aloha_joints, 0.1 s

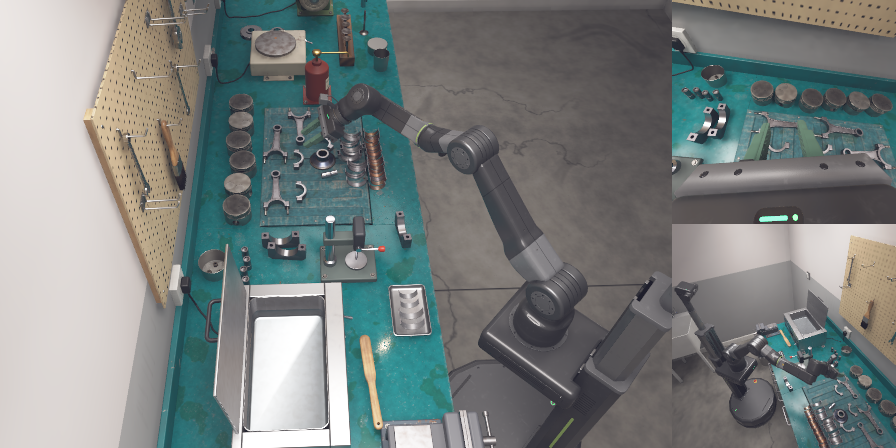R joints 6 61 34 -137 -58 -78, 891 85 255, 53 52 -67, 79 -59 17, 38. Torso joints 518. Camera -101 1060 1576, 42 -47 -78, -74 -68 1
[0.110, 1.057, 0.599, -2.398, -1.012, -1.360, 0.34, 0.518]

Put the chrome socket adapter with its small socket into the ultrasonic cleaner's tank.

[0.162, 1.118, 0.545, -2.429, -1.087, -1.359, 0.34, 0.518]
